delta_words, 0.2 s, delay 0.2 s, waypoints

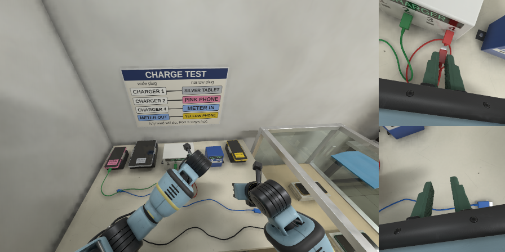R 212 527 288, 0 81 58, 100 0 0, 29. L 10 549 392, -10 86 50, 98 -1 21, 11. Base. Camera 632, 0 59 81, 100 0 0

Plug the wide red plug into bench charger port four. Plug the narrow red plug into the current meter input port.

R left 1 away 1 tipaway 0 L down 1 tipaway 0 close 11 B497500449
